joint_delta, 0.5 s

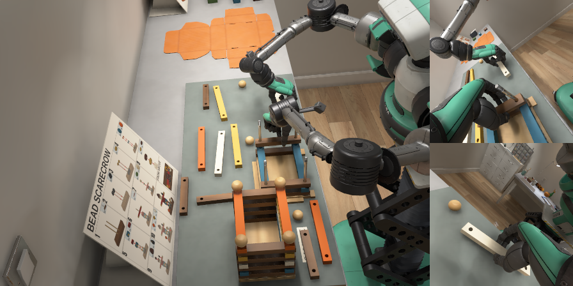R joints 96 60 -97 102 108 -112 -143, 382 -294 884, 0 -1 -100, -99 -14 0, 17, tips 15 30 124, 24 62 125, 6 62 125, -10 40 63, -19 34 60. L joints 114 28 -109 108 110 -40 -16, 408 -74 928, -2 1 -100, -5 100 1, 20, tips 14 -27 125, 25 -61 126, 6 -63 126, -10 -40 64, -19 -35 60. Torso joints 224. Base. Camera 553 983 1886, 5 -74 -67, -100 2 -10

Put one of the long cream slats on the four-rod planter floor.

R728411400508706489609485t502519494i499492498m500489495r500500500l501500500 L554557581432624354407525t501511500i499485500m500486500r500500502l499497499 T502 B500500500
